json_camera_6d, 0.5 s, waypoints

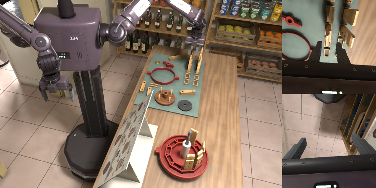R -377 21 1060, -2 72 70, 100 -1 3, 110. L 334 -266 1487, -1 72 70, 96 20 -18, 33. Base. Camera 1856, 2 -72 -70
{"right": {"position": [-0.377, 0.021, 1.060], "rotation": [-0.029, -0.698, 0.716, 0.999, -0.007, 0.034], "gripper": 0.110}, "left": {"position": [0.334, -0.266, 1.487], "rotation": [0.269, -0.671, 0.691, 0.963, 0.197, -0.183], "gripper": 0.033}, "base": [0.000, 0.000, 0.000]}

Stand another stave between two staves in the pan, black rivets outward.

{"right": {"position": [-0.377, 0.020, 1.060], "rotation": [-0.029, -0.696, 0.717, 0.999, -0.006, 0.035], "gripper": 0.110}, "left": {"position": [0.332, -0.222, 1.535], "rotation": [0.248, -0.675, 0.695, 0.969, 0.185, -0.166], "gripper": 0.033}, "base": [0.000, 0.000, 0.000]}
